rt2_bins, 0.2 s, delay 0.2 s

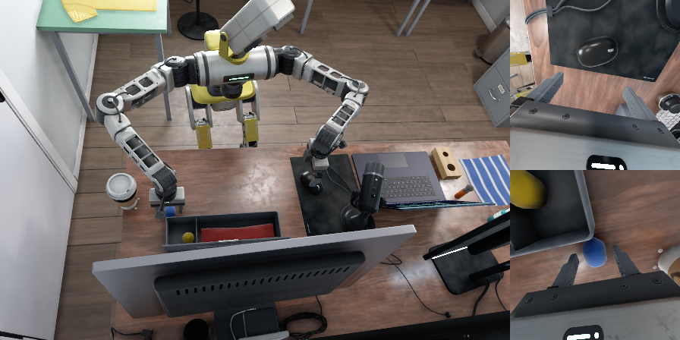R 496 -329 26, 7 -1 -100, -15 -99 0, 63. L 488 183 132, 0 0 -100, 99 -17 0, 110. Base. Camera 1010 -309 1216, -45 23 -86, 26 96 12

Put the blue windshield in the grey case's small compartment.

0 129 128 128 128 128 128 195 128 128 128 128 128 128 0 128 128 128
